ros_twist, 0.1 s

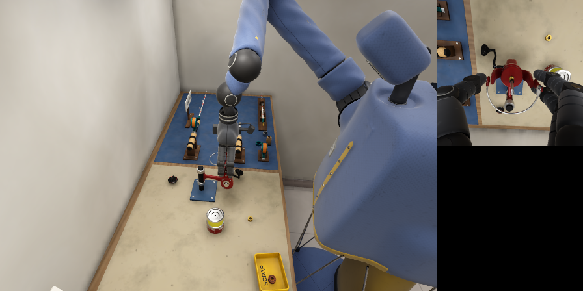R 495 27 156, 0 0 -100, -18 98 0, 89, tips 0 -57 176, 15 54 178, -15 54 178. Camera 327 718 781, 22 -76 -61, -96 -28 0

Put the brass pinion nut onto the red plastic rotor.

twist: {linear: {x: 0.000, y: 0.000, z: 0.000}, angular: {x: 0.00, y: 0.00, z: 0.00}}
gripper: {position: 0.097}
thumb: {thumb_x: 0.000, thumb_y: 0.000, thumb_z: 0.000}
index: {index_x: 0.000, index_y: 0.000, index_z: 0.000}
middle: {middle_x: 0.000, middle_y: -0.011, middle_z: 0.001}
